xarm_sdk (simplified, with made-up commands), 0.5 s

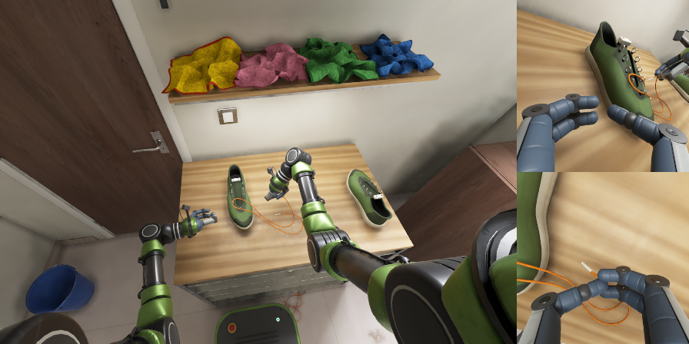R 575 -159 950, 4 6 -100, 45 -89 -3, 0, tips 0 -3 127, 12 2 129, -12 2 129. L 532 121 963, 61 -62 -50, -46 -79 41, 10, tips 0 14 130, 12 -13 130, -12 -13 130. Base. Camera 107 -11 1787, 59 -9 -80, -15 -99 0
right.set_servo_cartesian([575.2, -158.9, 950.3, -178.1, -3.5, 26.3])
right.set_gripper_position(0)
right.move_thumb(0.0, -2.5, 126.9)
right.move_index(11.5, 2.5, 129.5)
right.move_middle(-11.5, 1.7, 128.9)
left.set_servo_cartesian([531.5, 120.6, 963.3, 140.3, -49.7, 2.3])
left.set_gripper_position(67)
left.move_thumb(0.0, 14.0, 129.7)
left.move_index(11.5, -13.3, 130.4)
left.move_middle(-11.5, -12.9, 130.5)
base.move(0.0, 0.0, 0.0)

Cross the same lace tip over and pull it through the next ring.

right.set_servo_cartesian([575.7, -72.8, 1027.6, -166.6, -17.1, 22.4])
right.move_thumb(0.0, 6.6, 120.5)
right.move_index(11.5, -6.4, 124.4)
right.move_middle(-11.5, -6.1, 124.0)
left.set_servo_cartesian([531.7, 120.5, 963.1, 140.3, -49.7, 2.3])
left.set_gripper_position(68)
left.move_thumb(0.0, 14.1, 129.6)
left.move_index(11.5, -13.4, 130.4)
left.move_middle(-11.5, -13.0, 130.4)
base.move(0.1, 0.0, 0.0)
